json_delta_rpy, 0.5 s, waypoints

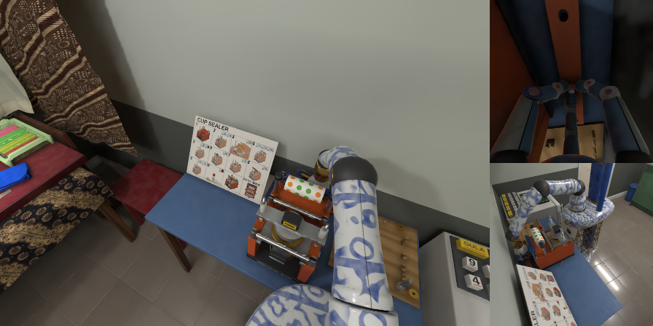R 641 55 791, 0 0 -100, 66 -76 0, 12, tips 0 -13 146, 13 8 146, -13 7 147. Base. Camera 17 176 1605, 66 21 -72, 31 -95 0

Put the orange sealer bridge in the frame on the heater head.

{"arm": {"position": {"x": 0.1, "y": 0.1, "z": -2.3}, "rotation": {"roll": 0.0, "pitch": -0.1, "yaw": 0.0}, "grip": 0.00, "thumb": {"thumb_x": 0.0, "thumb_y": 12.4, "thumb_z": -5.0}, "index": {"index_x": -14.9, "index_y": -8.3, "index_z": -7.2}, "middle": {"middle_x": 16.0, "middle_y": -8.2, "middle_z": -7.4}}, "base": {"forward": 0.0, "left": -0.1, "turn_left": 0.0}}
